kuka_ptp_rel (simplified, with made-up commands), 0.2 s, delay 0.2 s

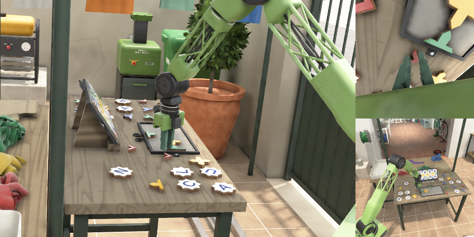R joints 5 43 105 0 32 6, 848 -64 28, 1 0 -100, -17 -99 0, 19. Torso joints 617. Base. Camera -64 1502 699, 47 -83 -29, -85 -51 9

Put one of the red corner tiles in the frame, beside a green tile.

; hold
